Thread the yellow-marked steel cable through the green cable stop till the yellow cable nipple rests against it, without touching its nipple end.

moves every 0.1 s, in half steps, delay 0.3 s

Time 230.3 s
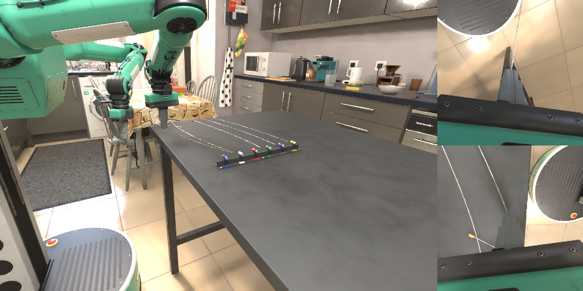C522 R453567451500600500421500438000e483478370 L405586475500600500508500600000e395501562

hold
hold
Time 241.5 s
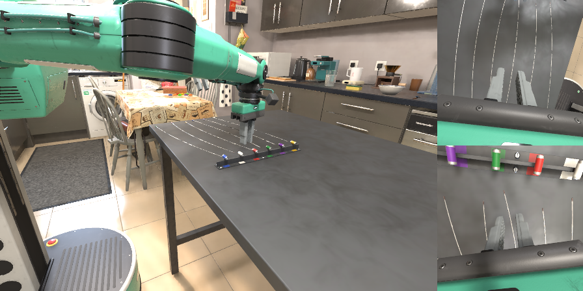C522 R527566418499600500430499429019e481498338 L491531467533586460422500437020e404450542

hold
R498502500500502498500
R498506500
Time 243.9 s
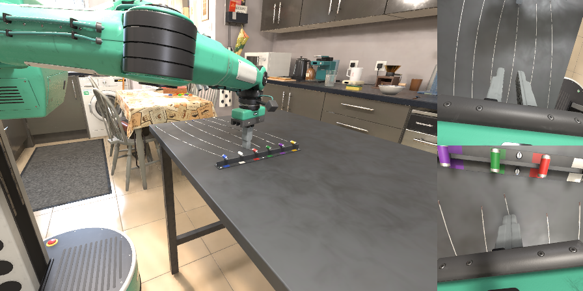C522 R527570418500600500429500430000e481500338 L491531467533586460422500437020e404450542

R510472498500512500500
R518470497500522500500
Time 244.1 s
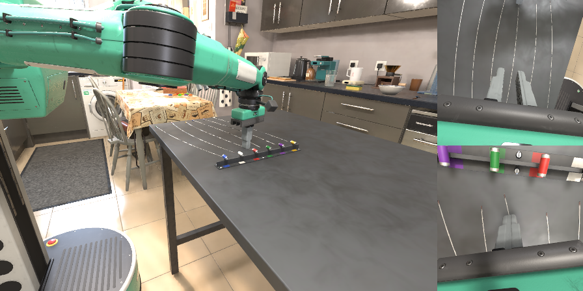C522 R527570418500600500429500430000e481500338 L491531467533586460422500437020e404450542

R524478496500528500500
R528488495500530500500
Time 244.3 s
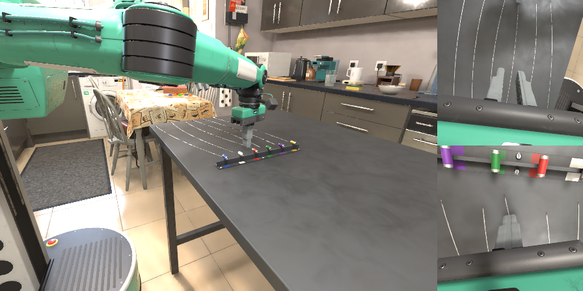C522 R528568418500600500427500432000e481498338 L491531467532586460422500437020e404450542

R524494496500526498500
R514496498500518498500
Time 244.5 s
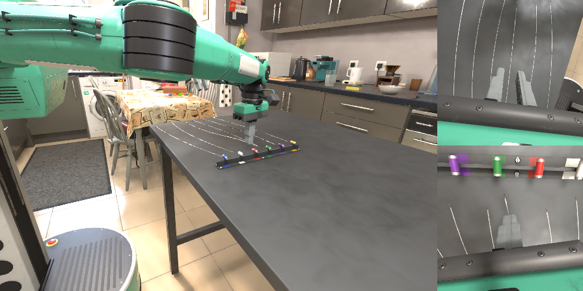C522 R531565418500600500421500439000e481498339 L491531467533586460422500437020e404450542

R506496499
R500496500500502500500
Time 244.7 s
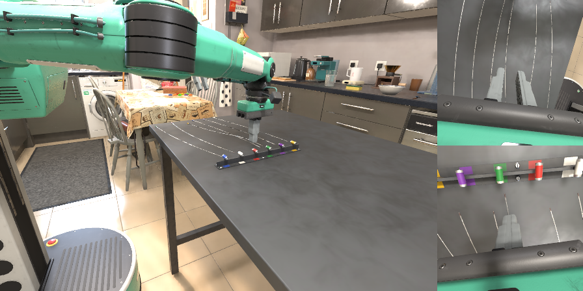C522 R534564417500600500414500448000e481498340 L491531467533586460422500437020e404450542

R498498500
hold
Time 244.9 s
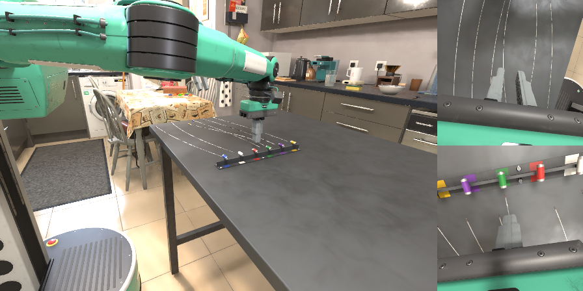C522 R535564417500600500412500453000e482498340 L491531467532586460422500437020e404450542

hold
hold
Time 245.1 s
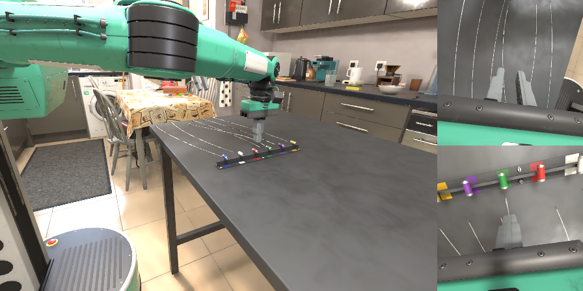C522 R535564417500600500411500454000e482498340 L491531467533586460422500437020e404450542

hold
R498496498
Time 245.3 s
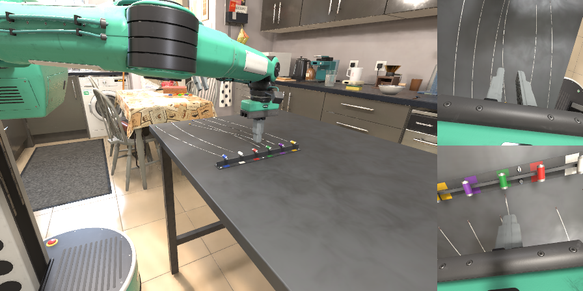C522 R535564417500600500411500453000e482498340 L491531467533586460422500437020e404450542

R497496494500496500500
R496498490500494500500
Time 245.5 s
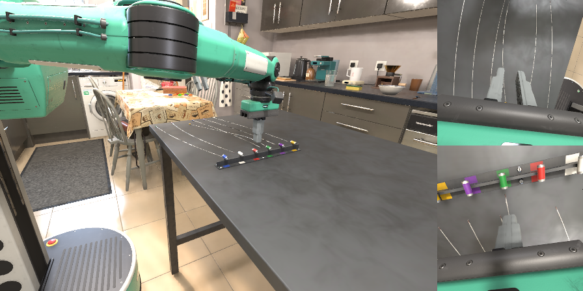C522 R535564417500600500412500453000e482498340 L491531467533586460422500437020e404450542

R498498490
R503498491
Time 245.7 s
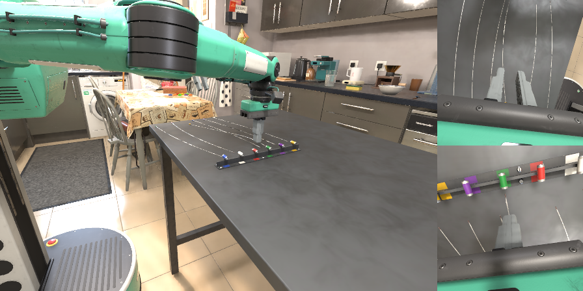C522 R535564416500600500412500453000e481498340 L491531467533586460422500437020e404450542

R503498493
R503498491
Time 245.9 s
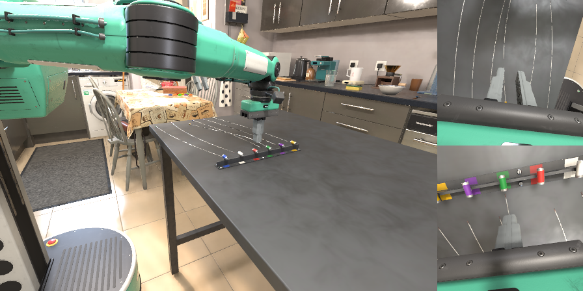C522 R535564415500600500413500451000e481498339 L491531467533586460422500437020e404450542

R503496491
R503496491
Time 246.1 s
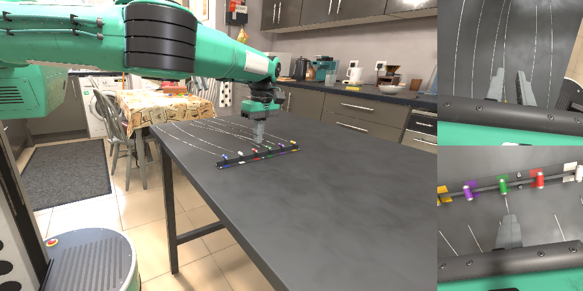C522 R536564414500600500413500451000e481498339 L491531467533586460422500437020e404450542

R502498489
R502498489
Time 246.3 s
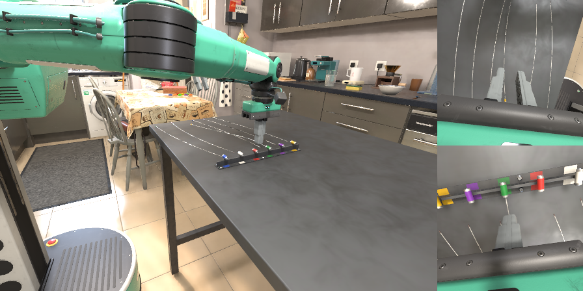C522 R537564413500600500413500451000e481498338 L491531467532586460422500437020e404450542

R503498491
R503496491
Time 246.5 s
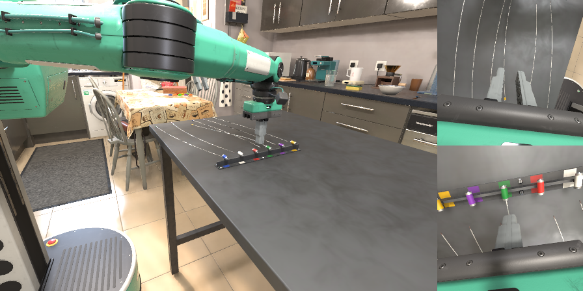C522 R537564412500600500413500451000e481498338 L491531467533586460422500437020e404450542

R503496491
R502498489
